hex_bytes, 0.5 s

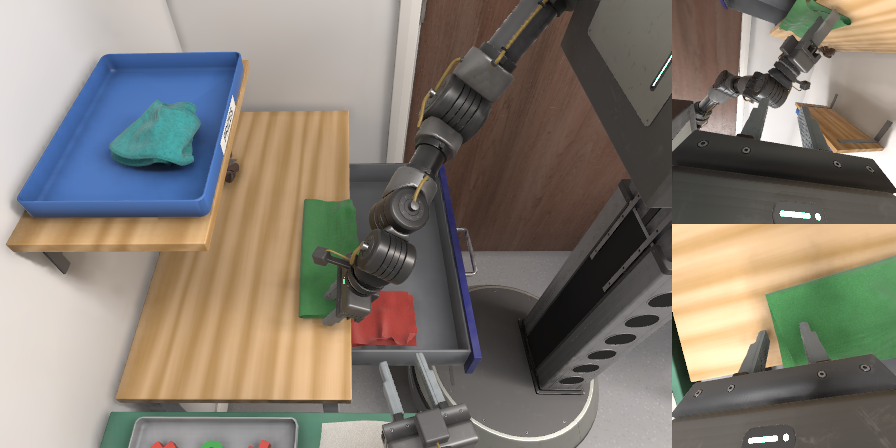R -30 777 398, -47 88 2, 3 -1 100, 43. L 80 620 223, -24 9 97, -97 0 -24, 42. Base. Camera 1557, -2 79 61, 100 2 0

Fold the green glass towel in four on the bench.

7E380F8427D08087F59B28008008008008008009E7800800800
